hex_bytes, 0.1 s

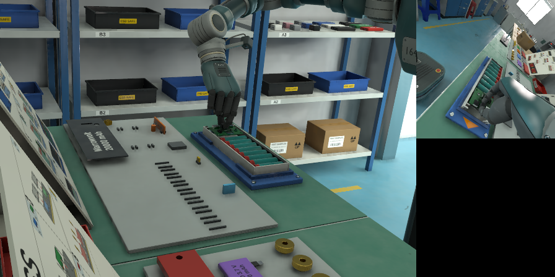R 63 368 1107, -3 100 1, 43 2 -90, 0, tips 15 36 124, 16 58 125, 7 45 62, -10 43 56, -22 42 51. Base. Camera 419, 3 35 94, 100 -7 0

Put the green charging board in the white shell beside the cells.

8017FF83B800800800FFF800800800800800800800800800800800800800800800800800800
